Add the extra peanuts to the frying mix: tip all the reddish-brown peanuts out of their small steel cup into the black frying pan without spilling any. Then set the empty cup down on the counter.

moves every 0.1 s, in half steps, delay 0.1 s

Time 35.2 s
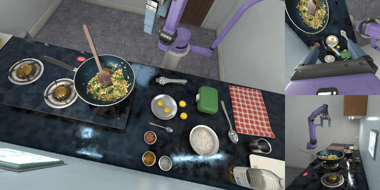C564 R518573350497600499546502589094e548549401

hold
R500504496500498502500
R503510490500494504500
R505524478497488510500
R508538464495480516500
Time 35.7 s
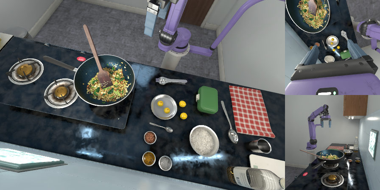C564 R518576347494600498541504591094e549549402

R510550454495474518500
R515560449495472520500
R517566445495472522500
R519568445495472522500
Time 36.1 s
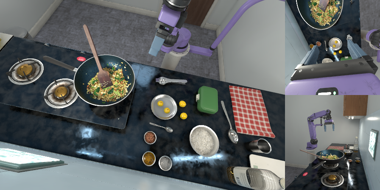C564 R521587337481598493523511597094e551549403

R519572445495472522500
R519572445493472520500
R521574445493472520500
R521576445495472520500
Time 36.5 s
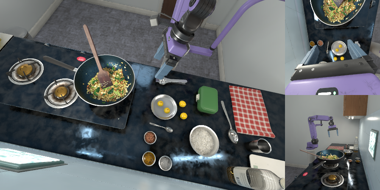C564 R525603325468593483499517598094e551549402

R521576445495472520500
R521578445495472520500
R519578447493472522500
R517578447493472522500
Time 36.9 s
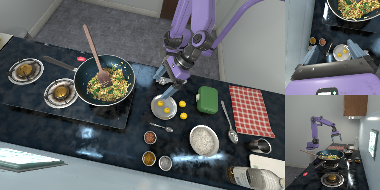C564 R530621313458586472475519595094e552549394

R515578445495472520500
R513578447495472520500
R511576448495472520500
R511576448495472520500e503526410
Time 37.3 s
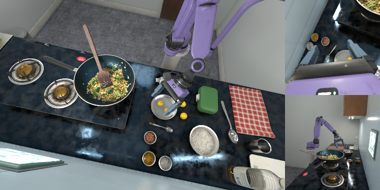C564 R533641299452577457449516585094e556550372

R507576448493472522500e499538410
R503574448493472522500
R499570450493470522500
R494566452493470522500
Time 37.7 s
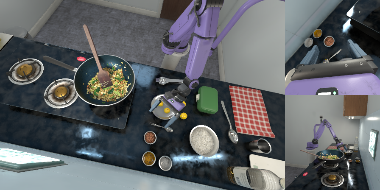C564 R535656290451568445432510573094e556557357

R490558455493474520500
R488546463495478516500
R489532473495482512500
R493518484498488508500
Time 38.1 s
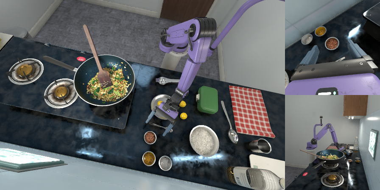C564 R533668281454559434419502558094e555570343

R496508492498494504500
hold
hold
R498502498
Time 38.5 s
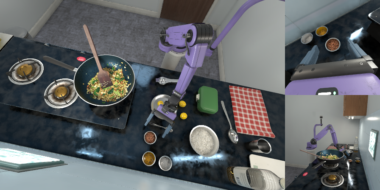C564 R532670279456557431416501555094e554574341

R494510492
R493518484
R487532471
R484546465
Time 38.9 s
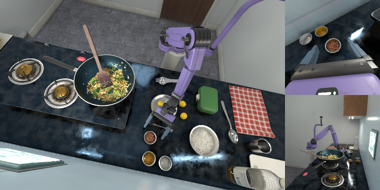C564 R531673277455557431416501555094e554576339

R484546467
R485538473
R491524484
R494512492
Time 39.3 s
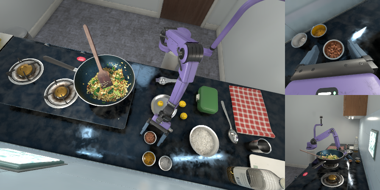C564 R527682270455557431416500555094e551585332

hold
hold
R500500500500500500460
R500500500500500500460
R500500500500500500460
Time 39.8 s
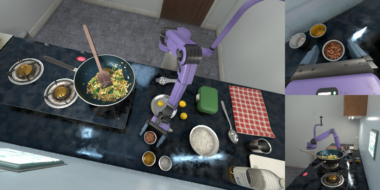C564 R527683269455557431416501555094e551587331

R500500500500500500460
R500500500500500500490
R500500500500500500490
R500500500500500500490
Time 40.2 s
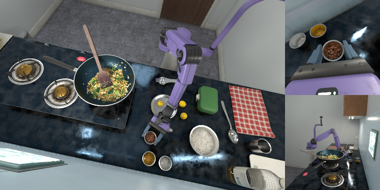C564 R527683269455557431416501555065e551587331

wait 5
R502492502
R502480504
R502460504
R500442506
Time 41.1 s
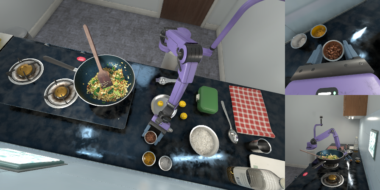C564 R527681269455557431416501555066e551585332

R496424510500502500500
R491408512
R485402513500504502500
R479402517500506502500
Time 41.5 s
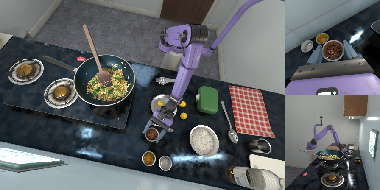C564 R526665272455557432417501555066e550572341

R473402523500508500500
R465406526500510500500
R456410530500514500500
R450416534500516500500
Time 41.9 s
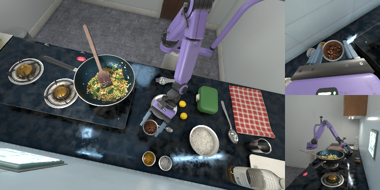C564 R520643276451557434420500560066e548558357

R442424541500516502500
R434432547500518502500
R429444552500522500500
R425456556500526498500
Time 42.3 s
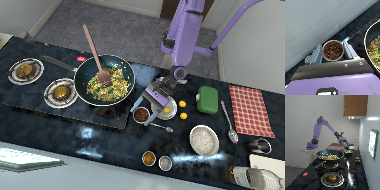C564 R507626286443557441428500570066e547551372

R429472552496528492500
R440484547493530486500
R448494543491530484500
R452500540491530484500
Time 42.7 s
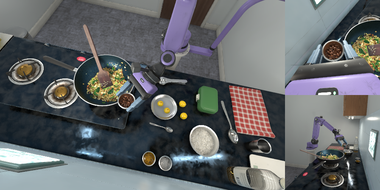C564 R492619297436560453445507583066e545550380

R456502536489530485500
R460506534487530485500
R462508532487530485500
R464508530487528485500
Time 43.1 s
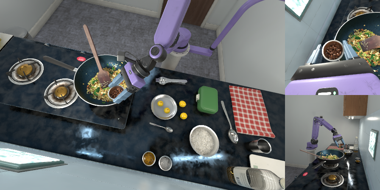C564 R481619306433565463470522593066e542550381

R471510527487526487500
R477510521489522489500
R483506515492516494500
R490504509496510496500
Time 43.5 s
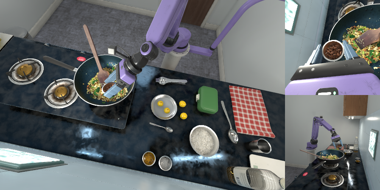C564 R475621311433568469489532594066e541550381

R496502504498504498500
R498500500
hold
hold
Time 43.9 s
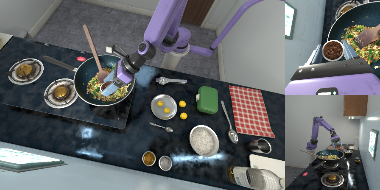C564 R474622313433569471493534594066e540550381

hold
R500500500496504498500
R498502500492510494500
R496504500487516489500
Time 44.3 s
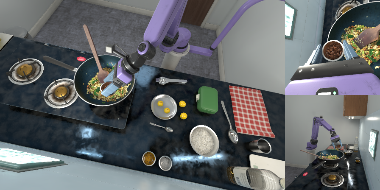C564 R474622312433569471495535594066e540550381

R496508500481522485500
R496508500479526485500
R494508500479526487500
R494508500479526487500
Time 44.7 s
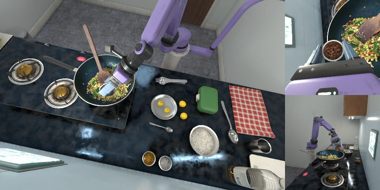C564 R473623312436571472513547587066e539551380

R494506500479524487500
R496504502479524489500
R496504504479526489500
R496502504478526491500
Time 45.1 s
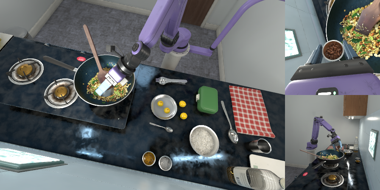C564 R471625313437573472537559572066e538551379

R496500504476526491500
R496498504476526493500e498500506
R496496504476526495500
R496492506474526497500
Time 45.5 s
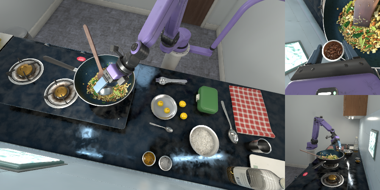C564 R470625314436572472554567551066e538551379

R496490506472524499500
R496490506472522501500
R496488506472522501500
R498486506472522501500
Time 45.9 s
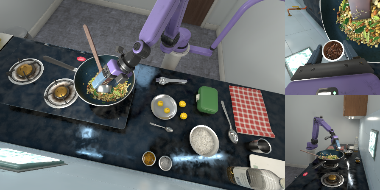C564 R470623315432567470561574528066e540550380

R500484506472522503500
R498484508470522504500
R498484508468520504500
R500482506468518504500
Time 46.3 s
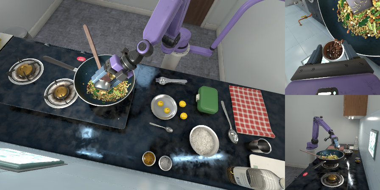C564 R469619316425557467561579497066e543550383

R500484506468518504500
R502484506468516504500
R502484508468516504500
R502488508466514502500
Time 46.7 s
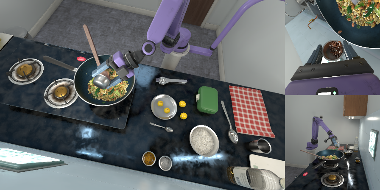C564 R469616318419547465557578474066e543549385

R504492506466512502500
R504492506466512504500
R504496506466512504500
R504500506468510502500
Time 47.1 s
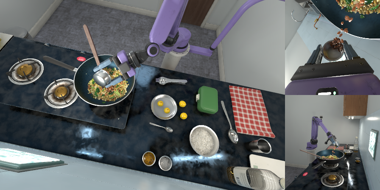C564 R470614319414535462551569449065e542549386

R506502506470508502500
R504504504478506501500
R502504502488504499500
R500502502494502500500
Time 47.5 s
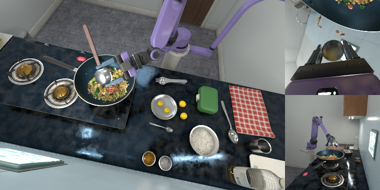C564 R471614320412525461546557432065e541550384

R500500500
hold
hold
hold
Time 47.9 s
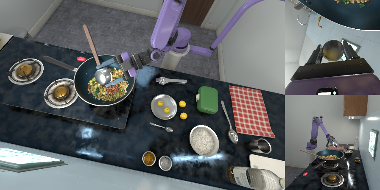C564 R471614321411524461546555430065e541550383

R502494498508498502500
R504486496518494505500
R510476491530488510500
R517472483539482512500
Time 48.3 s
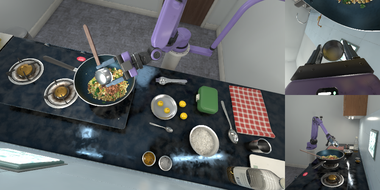C564 R472612320412526460547563438065e543549386

R525472475545478514500
R531476472547474516500
R538482466545472516500
R540488464545470518500
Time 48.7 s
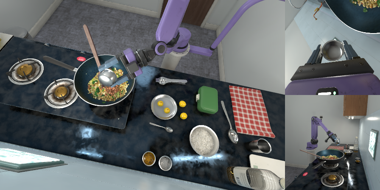C564 R477607315416530455547582467065e547549389

R542494462545468518500
R544500460543468520500
R548504458541466520500
R548510458541466520500
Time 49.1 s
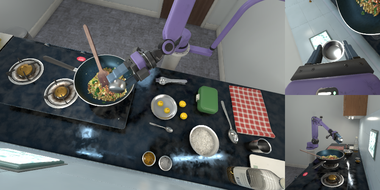C564 R486605307423535447537593508065e550549390

R548516458539466522500
R550520458539464524500
R550526458537464526500
R548532460537466526500
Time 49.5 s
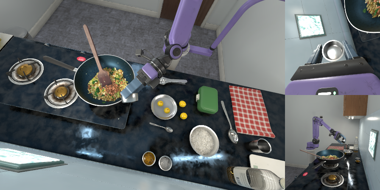C564 R499609296433541438510588547065e552549384

R548536460537466526500
R546540462535464526500
R544546464535464526500
R542552466535466528500
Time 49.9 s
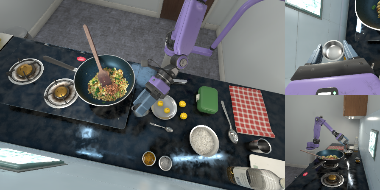C564 R508617288440545434482573566065e553549378

R542558466533466530500
R538562470533466530500
R535566472533466530500
R533570474531466530500
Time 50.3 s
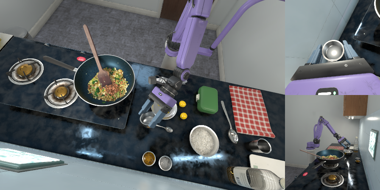C564 R518631280448551431446542572065e553553362

R529578475531468530500
R525584477529470527500
R523590479525472525500
R519598481519478519500
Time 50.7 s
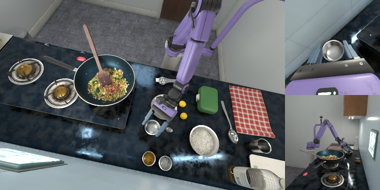C564 R524650274453555431423512562065e554562346

R515602481511486511500
R509600484506492504500
R505588488502496502500
R501574490
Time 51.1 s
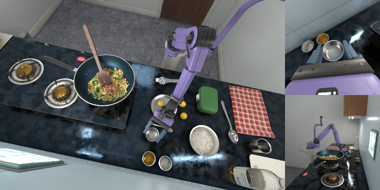C564 R527672271455557431416500555065e554577329

R498554494
R498534496
R500518498
R500510500
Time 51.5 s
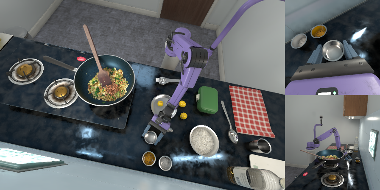C564 R527682269455557431416500555065e553584325

R500504500
hold
hold
R500502500502500500529
hold
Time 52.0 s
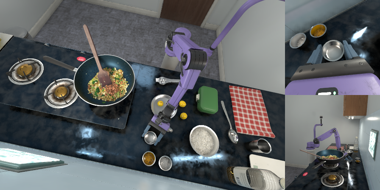C564 R527683269455557431416501555065e553585324

hold
hold
hold
hold
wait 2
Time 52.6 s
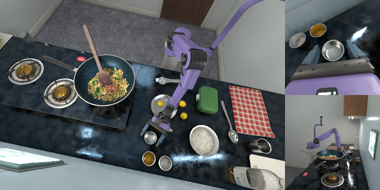C564 R527683269455557431416500555094e553585324

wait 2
R500496502
R502486504
R505470510
R509450514
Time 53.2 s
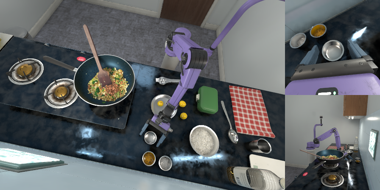C564 R527682270455557431416500555094e553584325

R513434517
R513426519
R513426519
R511430517
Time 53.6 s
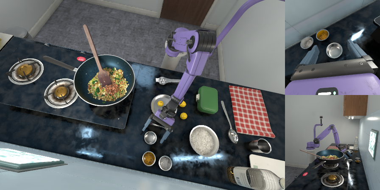C564 R530668273456557431416500554094e555572334

R507444512
R504462508
R502480504
hold
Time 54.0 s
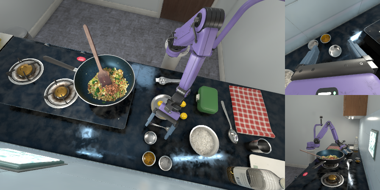C564 R532656276456558431416500555094e557562344

R500500500
R500500500
hold
hold
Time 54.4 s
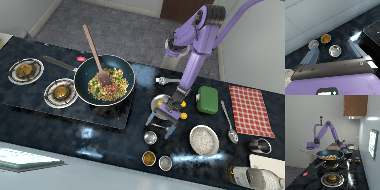C564 R532655276455557431416500555094e557561345

hold
hold
hold
hold
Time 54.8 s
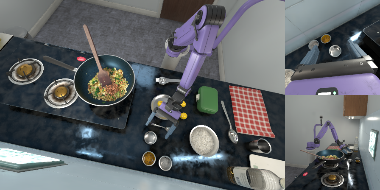C564 R532655276455557431416500555094e557561345

done
